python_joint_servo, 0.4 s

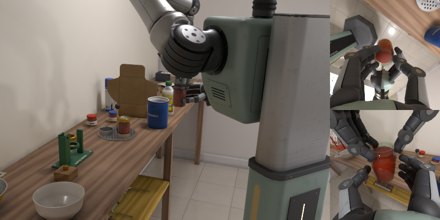R joints 28 58 -52 128 -19 4 144, 455 -7 226, 30 93 -20, 95 -31 0, 66, tips 0 -43 145, 23 40 146, 0 40 146, -23 40 146. L joints 125 9 -111 104 -69 32 -15, 459 0 279, -3 2 -100, 95 -31 -4, 39, tips 0 26 144, 23 -20 145, 0 -31 147, -23 -20 146. Torso joints 689. Base. Camera -691 735 590, 83 -48 -29, -49 -87 4
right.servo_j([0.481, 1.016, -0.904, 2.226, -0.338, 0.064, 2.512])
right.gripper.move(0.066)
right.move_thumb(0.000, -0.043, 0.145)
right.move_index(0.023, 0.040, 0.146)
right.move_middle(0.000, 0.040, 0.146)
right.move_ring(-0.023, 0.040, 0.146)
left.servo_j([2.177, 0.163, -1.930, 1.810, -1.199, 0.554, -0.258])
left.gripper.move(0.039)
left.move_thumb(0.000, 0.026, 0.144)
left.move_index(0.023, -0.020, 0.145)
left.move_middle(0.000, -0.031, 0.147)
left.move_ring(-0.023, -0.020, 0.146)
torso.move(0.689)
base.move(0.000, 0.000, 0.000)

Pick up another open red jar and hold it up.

right.servo_j([0.480, 1.016, -0.905, 2.226, -0.338, 0.064, 2.510])
right.gripper.move(0.051)
right.move_thumb(0.000, -0.031, 0.144)
right.move_index(0.023, 0.034, 0.146)
right.move_middle(0.000, 0.033, 0.146)
right.move_ring(-0.023, 0.034, 0.146)
left.servo_j([2.181, 0.159, -1.936, 1.808, -1.194, 0.559, -0.257])
left.gripper.move(0.024)
left.move_thumb(0.000, -0.002, 0.133)
left.move_index(0.023, -0.008, 0.141)
left.move_middle(0.000, -0.005, 0.140)
left.move_ring(-0.023, -0.008, 0.142)
